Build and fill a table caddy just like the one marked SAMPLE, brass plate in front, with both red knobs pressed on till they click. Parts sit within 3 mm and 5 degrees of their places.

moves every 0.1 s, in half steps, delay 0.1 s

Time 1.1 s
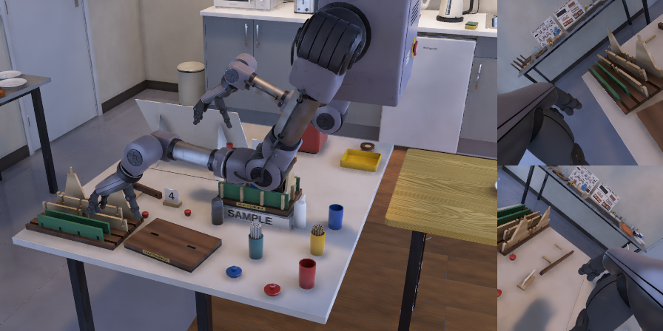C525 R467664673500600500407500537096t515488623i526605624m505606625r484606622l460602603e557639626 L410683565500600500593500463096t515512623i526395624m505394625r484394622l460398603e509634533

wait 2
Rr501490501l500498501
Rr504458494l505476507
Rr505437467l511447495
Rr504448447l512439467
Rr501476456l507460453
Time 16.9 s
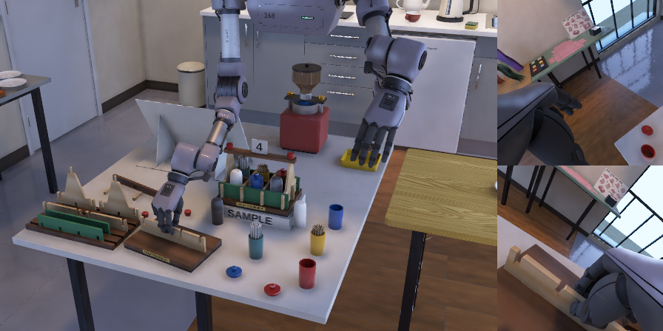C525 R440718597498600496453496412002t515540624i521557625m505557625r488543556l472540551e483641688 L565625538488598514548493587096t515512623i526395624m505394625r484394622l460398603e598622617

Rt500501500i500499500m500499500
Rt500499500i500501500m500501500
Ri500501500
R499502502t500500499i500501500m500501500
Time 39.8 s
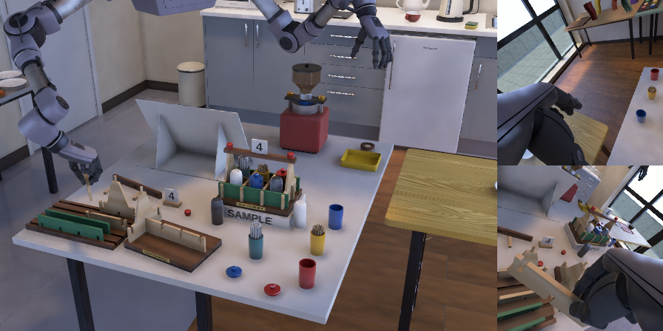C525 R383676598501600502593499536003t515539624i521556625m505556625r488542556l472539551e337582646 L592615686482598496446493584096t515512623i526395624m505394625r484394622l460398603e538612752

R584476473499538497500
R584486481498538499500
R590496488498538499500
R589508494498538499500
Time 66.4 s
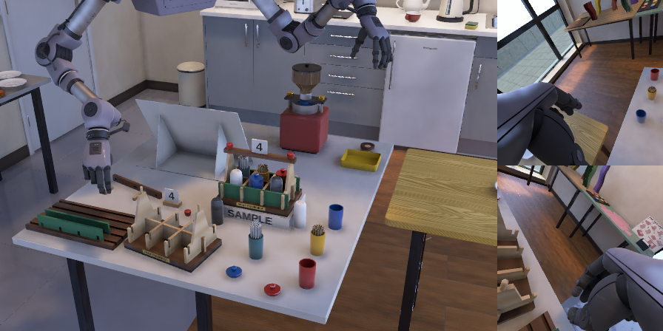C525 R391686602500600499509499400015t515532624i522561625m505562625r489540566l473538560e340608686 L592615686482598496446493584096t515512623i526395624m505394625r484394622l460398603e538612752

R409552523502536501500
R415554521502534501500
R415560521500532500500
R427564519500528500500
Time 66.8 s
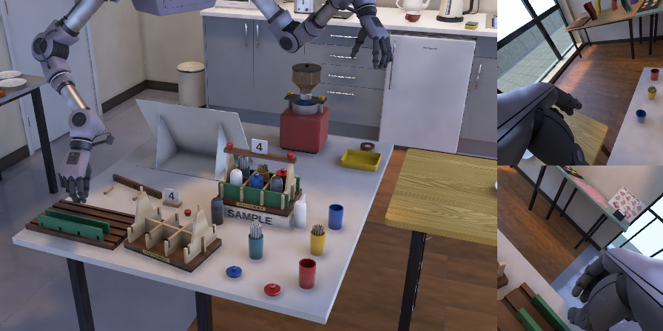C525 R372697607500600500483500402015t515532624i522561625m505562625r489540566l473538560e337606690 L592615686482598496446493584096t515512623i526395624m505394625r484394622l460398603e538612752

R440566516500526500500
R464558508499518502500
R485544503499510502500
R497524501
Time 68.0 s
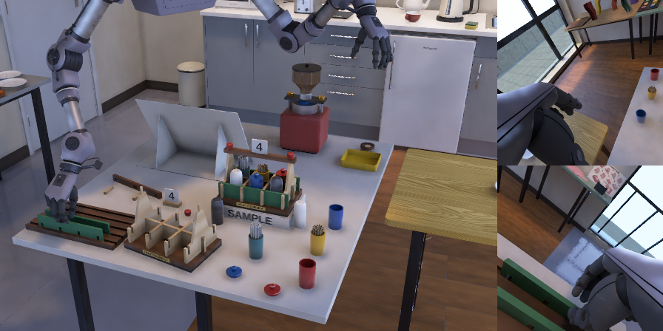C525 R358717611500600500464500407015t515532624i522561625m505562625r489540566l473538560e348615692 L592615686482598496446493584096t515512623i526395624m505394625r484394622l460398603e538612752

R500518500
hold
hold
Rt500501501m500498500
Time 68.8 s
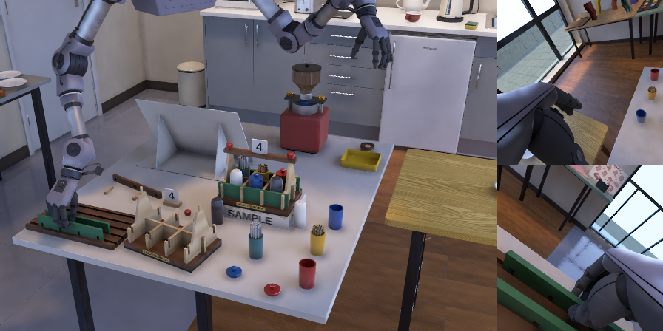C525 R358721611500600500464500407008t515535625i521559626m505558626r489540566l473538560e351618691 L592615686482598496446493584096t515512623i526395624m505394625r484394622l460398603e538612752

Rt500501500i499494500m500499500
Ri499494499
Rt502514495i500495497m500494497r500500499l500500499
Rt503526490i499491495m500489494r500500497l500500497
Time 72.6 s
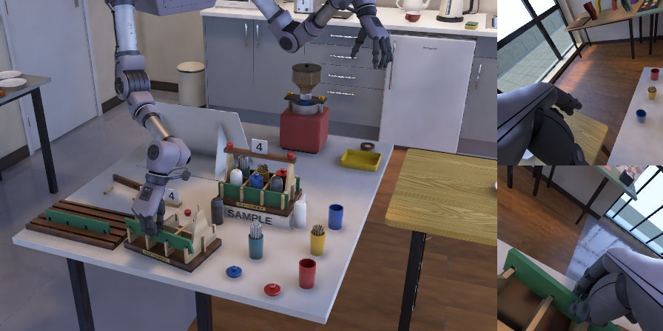C525 R431711583509598516452518414002t514539625i521556626m505556626r488542556l472540551e406629666 L592615687482598496446493584096t515512623i526395624m505394625r484394622l460398603e538612752

R498504499496500503500
R500502500494500503500
R501504503490500506500
R503504504486500509500
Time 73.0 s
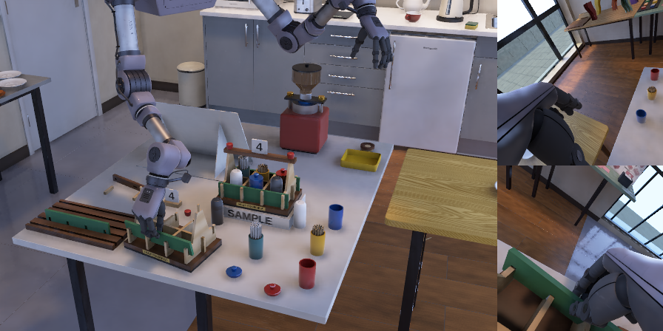C525 R431712583507599514452516414002t514539625i521556626m505556626r488542556l472540551e407629666 L592615687482598496446493584096t515512623i526395624m505394625r484394622l460398603e538612752

hold
hold
hold
hold
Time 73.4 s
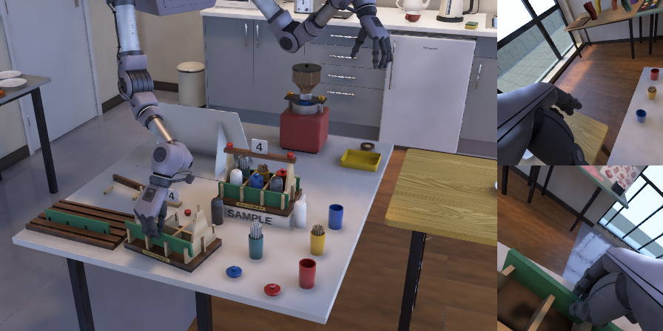C525 R431713583504600508451509413002t514539625i521556626m505556626r488542556l472540551e408629668 L592615687482598496446493584096t515512623i526395624m505394625r484394622l460398603e538612752

R501502503491500504500
R503504504485500508500
R502510505484500510500
R504514502487500507500
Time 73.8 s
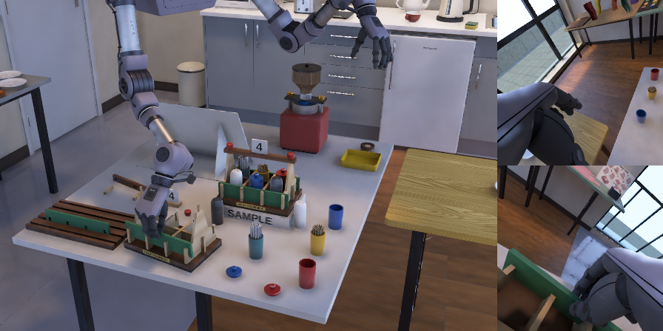C525 R431713583501600502451502413002t514539625i521556626m505556626r488542556l472540551e408630670 L592615687482598496446493584096t515512623i526395624m505394625r484394622l460398603e538612752

R502518501
R502520501
R499512502
hold
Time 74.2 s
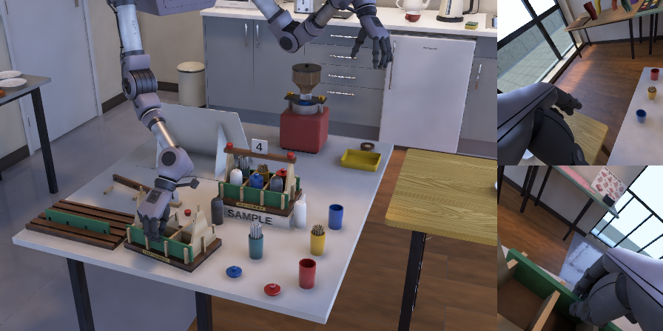C525 R432717584497600497451496413002t514539625i521556626m505556626r488542556l472540551e411630669 L592615686482598496446493584096t515512623i526395624m505394625r484394622l460398603e538612752

R500500500
hold
Rt503522491i499488495m500488494
Rt501508498i500496499m500496498
Rt500499500i500501500m500501500
hold
Ri500501500m500501500
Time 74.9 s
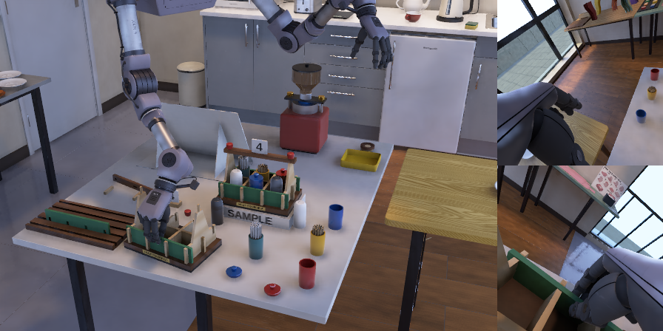C525 R432717584498600497451496413005t514537625i521557626m505557626r488542556l472540551e411629669 L592615686482598496446493584096t515512623i526395624m505394625r484394622l460398603e538612752

Rt500500499i500501500
Rt500498500i500503500m500503500
Rt500493499i501506499m500507499r500499503l500499502
Ri500505499m500506499r500498506l500499504
Rt501496500i500502500m500503500r500497507l500499505
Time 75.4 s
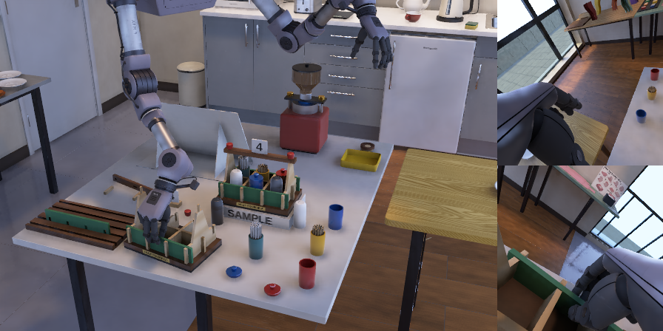C525 R432717584498600497451496413014t514533624i522562625m505562625r488542557l472539552e411629669 L592615686482598496446493584096t515512623i526395624m505394625r484394622l460398603e538612752

R500496500t501500500m500499500r500499506l500499505
R500478500r500500504l500499504
R497456501i500499500r500500503l500499503
R482438509500498500500
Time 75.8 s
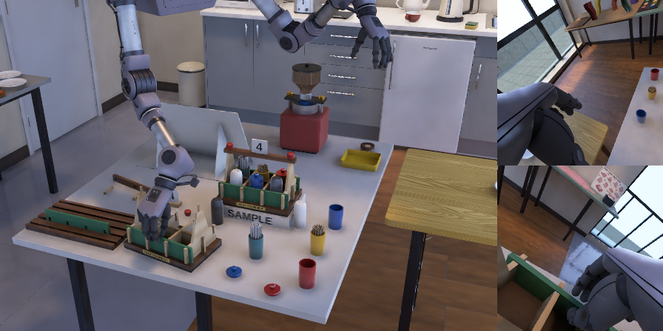C525 R432714584498600497451496413016t515531624i522563626m505562625r489540565l473538558e410630670 L592615686482598496446493584096t515512623i526395624m505394625r484394622l460398603e538612752

R462428517502496501500r500500501l500500501
R440436530502496501500
R424454537500496500500
R412472544501496498500
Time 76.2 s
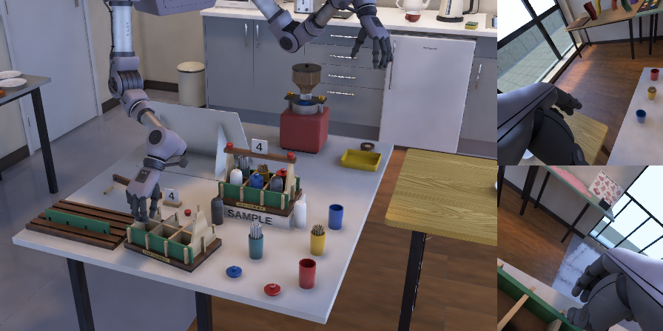C525 R423700588498600497453496412016t515531624i522562626m505562625r489540566l473538559e398632679 L592615686482598496446493584096t515512623i526395624m505394625r484394622l460398603e538612752

R406486546503496499500
R406494546502496501500
R411502546503496499500
R409510545503494499500
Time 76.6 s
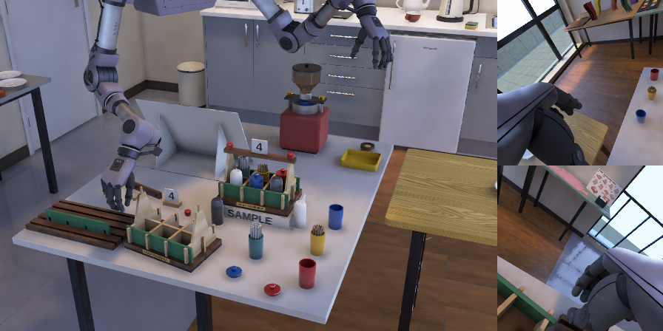C525 R403697598498600498456497410016t515531624i522562626m505562625r489540566l473538559e376630688 L592615686482598496446493584096t515512623i526395624m505394625r484394622l460398603e538612752

R407514544500494500500
R409516545500496500500
R411522546501496498500
R413526543501496498500
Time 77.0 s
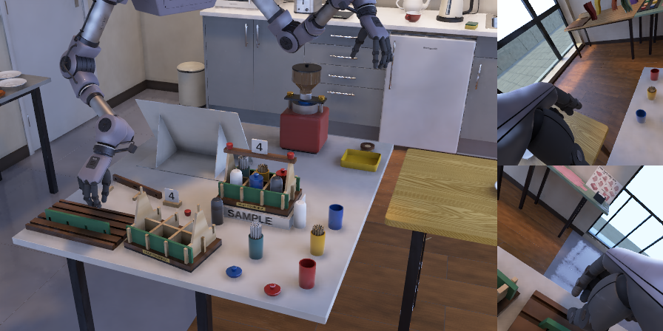C525 R384701608499600499460498409016t515531624i522562626m505562625r489540566l473538559e356621694 L592615687482598496446493584096t515512623i526395624m505394625r484394622l460398603e538612752

R413532543503496499500
R418538541503496499500
R432542535
R457542523500498500500
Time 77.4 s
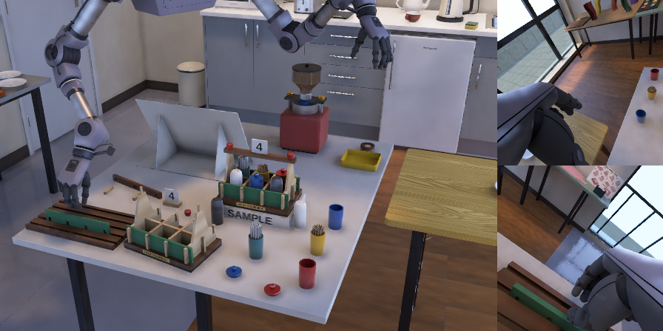C525 R366708617500600500462500407016t515531624i522562626m505562625r489540566l473538559e344612698 L592615686482598496446493584096t515512623i526395624m505394625r484394622l460398603e538612752

R480538512
R495522504
hold
hold
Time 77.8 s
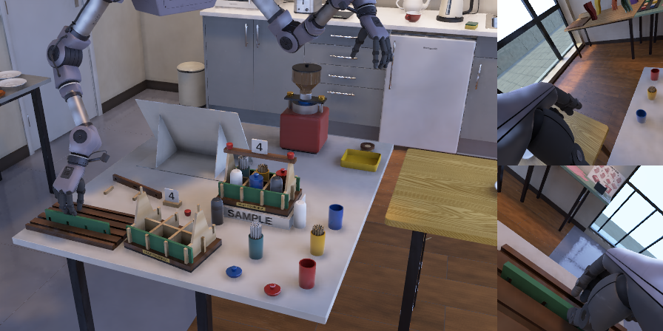C525 R362714619500600500463500407016t515531624i522562626m505562625r489540566l473538559e345613699 L592615687482598496446493584096t515512623i526395624m505394625r484394622l460398603e538612752

hold
R498514499
R499530497
R503534499
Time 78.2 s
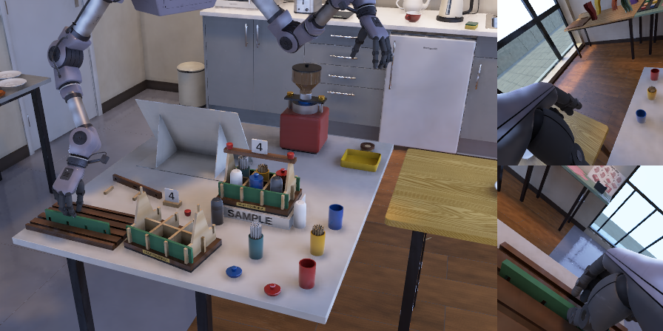C525 R361716619500600500463500407016t515531624i522562626m505562625r489540566l473538559e346614698 L592615686482598496446493584096t515512623i526395624m505394625r484394622l460398603e538612752

R502528501
R500516500
hold
hold
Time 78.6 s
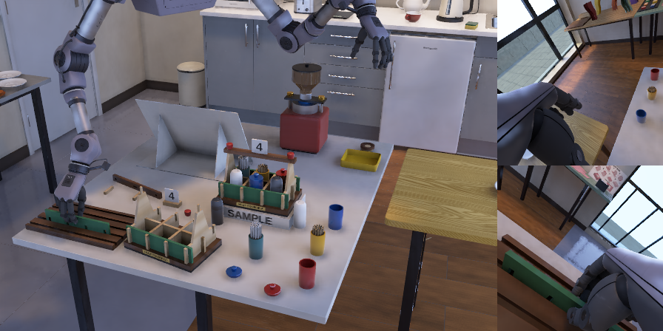C525 R362721619500600500463500407016t515531624i522562626m505562625r489540566l473538559e350617697 L592615686482598496446493584096t515512623i526395624m505394625r484394622l460398603e538612752

Rt500501500i500498500m500499500
Rt500504500i499494500m500495500
hold
Rt500504500i499494500m500495500
Rt500504500i499494500m500495500
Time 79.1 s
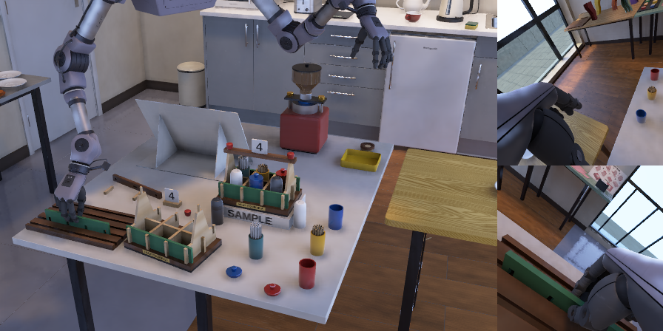C525 R362721619500600500463500407008t515535624i521557626m505558625r489540566l473538559e350617697 L592615686482598496446493584096t515512623i526395624m505394625r484394622l460398603e538612752

Rt500502500i500498499m500495500
Rt500499500i500499499m500497500
Rt501511496i499493497m500496497r500500499l500500499
Rt502522492i499488496m500492495r500500497l500500497
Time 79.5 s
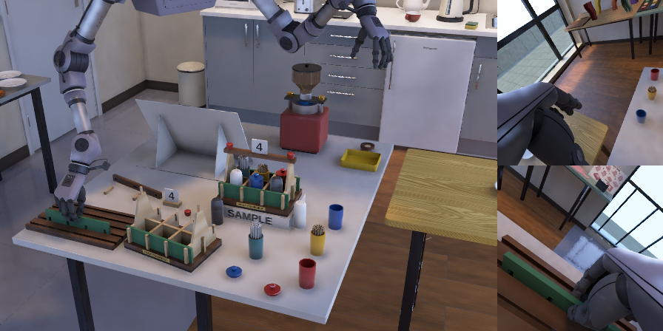C525 R362721619500600500463500407006t515534625i521555625m505555626r489540566l473538559e350617697 L592615686482598496446493584096t515512623i526395624m505394625r484394622l460398603e538612752

Rt503530487i499484494m500488493
R500496500r500500497
R500478500i499484493r500500497l500500498
R500456500t504527488l500500498
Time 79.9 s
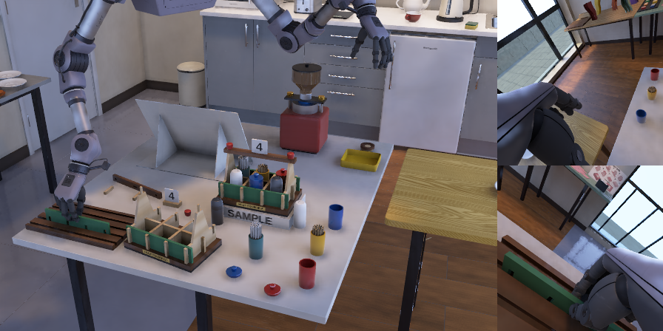C525 R362721619500600500463500407002t514537624i521554626m505554625r489540563l473538556e350617697 L592615686482598496446493584096t515512623i526395624m505394625r484394622l460398603e538612752

R501432498r500500497l500500498
R505414498503502499500r500501497l500501498
R515402497504502497500
R527400496504502497500r500501497l500501498
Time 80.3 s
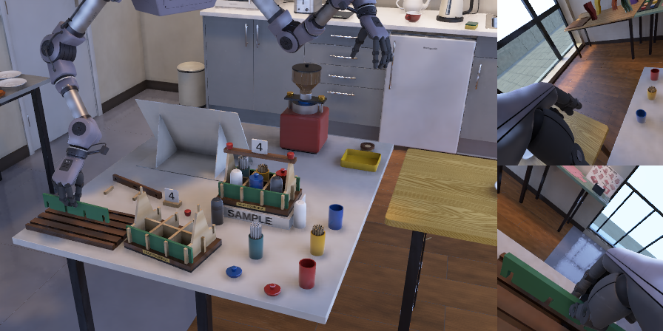C525 R363705619500600501462501407002t514537624i521554626m505554625r488541559l473538554e341609698 L592615687482598496446493584096t515512623i526395624m505394625r484394622l460398603e538612752

R541406494505502498500
R553414494
R567420492503502499500r500501499l500501499
R577432490505504498500
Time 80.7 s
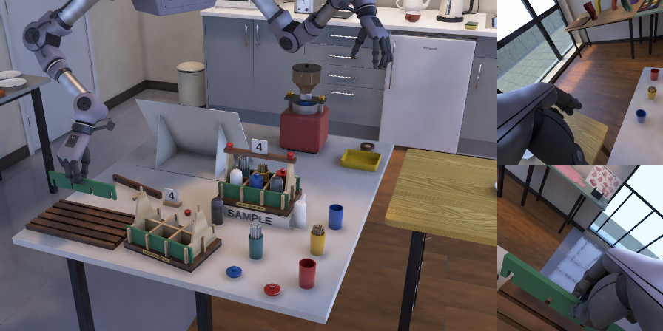C525 R372685618502600503461504408002t514537624i521554626m505554625r488541556l473539552e331598693 L592615686482598496446493584096t515512623i526395624m505394625r484394622l460398603e538612752

R588448487505504498500
R595460486504504497500
R600472489504504497500
R601484487505502498500
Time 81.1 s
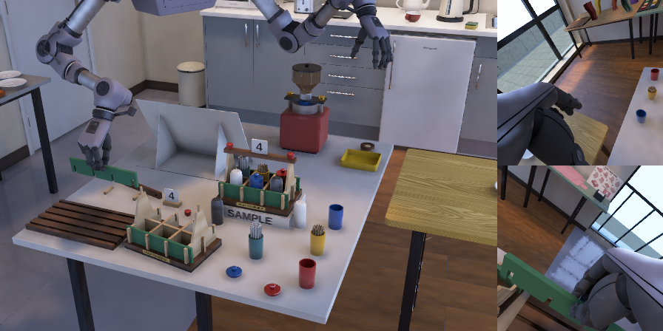C525 R391674616504600506458507409002t514537624i521554626m505554625r488542556l472540551e339608692 L592615686482598496446493584096t515512623i526395624m505394625r484394622l460398603e538612752

R604496486505502498500
R601506487504504497500
R602516490504504497500
R600526489
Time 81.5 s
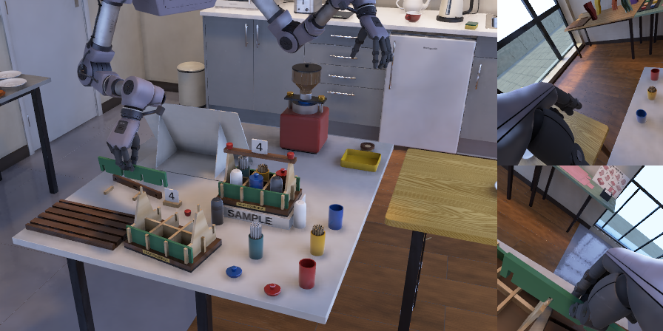C525 R413674613506599510456511411002t514537624i521554626m505554625r488542556l472540551e369627696 L592615687482598496446494584096t515512623i526395624m505394625r484394622l460398603e538612752

R599536488503502499500
R593544490504504497500
R587554489
R577564490501502498500t505527488r500501500
